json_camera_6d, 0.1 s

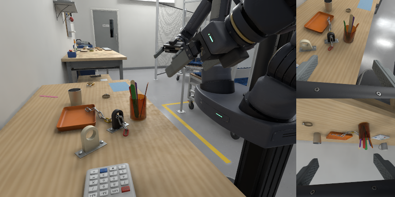R 87 -220 891, -61 66 -44, 74 26 -62, 110. L 97 -71 385, -45 35 82, 82 -20 54, 110. Base. Camera 309, 1 -94 -34
{"right": {"position": [0.087, -0.220, 0.891], "rotation": [0.296, 0.706, 0.643, 0.737, 0.260, -0.624], "gripper": 0.110}, "left": {"position": [0.097, -0.071, 0.385], "rotation": [-0.356, -0.914, 0.194, 0.818, -0.205, 0.537], "gripper": 0.110}, "base": [0.000, 0.000, 0.000]}

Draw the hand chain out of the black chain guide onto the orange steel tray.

{"right": {"position": [0.088, -0.220, 0.891], "rotation": [0.295, 0.706, 0.643, 0.737, 0.261, -0.624], "gripper": 0.110}, "left": {"position": [0.098, -0.071, 0.385], "rotation": [-0.356, -0.914, 0.194, 0.818, -0.205, 0.537], "gripper": 0.110}, "base": [0.031, -0.033, 0.000]}
